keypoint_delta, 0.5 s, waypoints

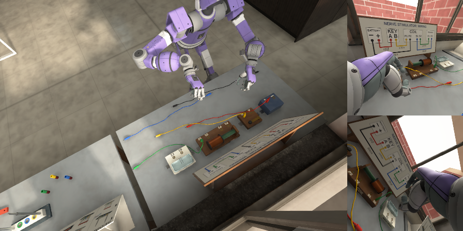R 21 910 559, -14 75 -64, 58 -46 -67, 14, tips 17 26 106, 17 67 108, 6 44 74, -10 41 66. L 278 965 659, -58 77 -28, -37 6 93, 14, tips 17 -27 107, 18 -67 108, 6 -44 74, -10 -40 66. Base. Camera 1158, -10 88 45, 99 12 0

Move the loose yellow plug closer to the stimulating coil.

R476503487503504503500503501t500500500i500500500m500500500r500500500 L489515486488491511487495510t500500500i500500500m500500500r500500499 B500500500
